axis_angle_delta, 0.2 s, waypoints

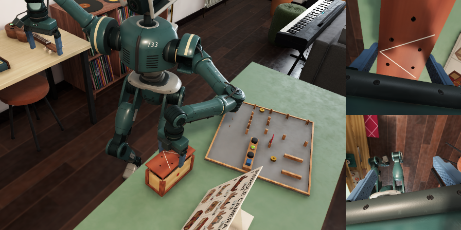R 393 -276 395, 0 0 -100, 0 -100 0, 110. L 507 288 120, 0 0 -100, 40 92 0, 89. Base. Camera 1231 466 976, -73 -19 -65, -31 95 7

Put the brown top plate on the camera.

right position: 0.0 0.0 0.0
left position: 0.0 0.1 -0.3; gripper: 7.9
base: 0.0 0.0 0.0
